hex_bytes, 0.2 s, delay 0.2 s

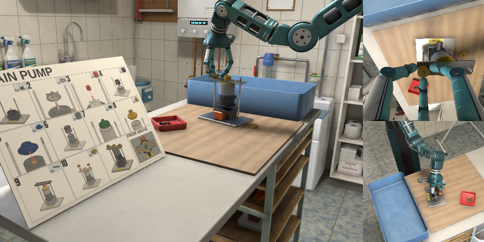R 129 195 1267, 0 100 -1, 29 -1 -96, 32, tips 0 -24 152, 21 12 152, -21 12 153. Base. Camera 371, 1 29 96, 100 -2 0

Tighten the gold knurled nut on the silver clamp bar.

8008008008087FF659EF880082480380080080080E7F8801800800800
